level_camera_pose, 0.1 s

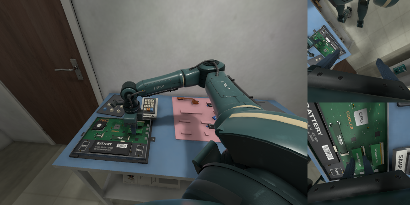R -92 414 356, 0 100 -2, 7 2 100, 24. L -304 52 31, 0 100 0, -77 0 -64, 110. Base. Head -40 36. Camera 452, 0 58 81, 100 0 0
R477603339500600498507502600024 L424513258500600500423500436110 B500500500 E500500

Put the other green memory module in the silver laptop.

R477605339500600498507502600014
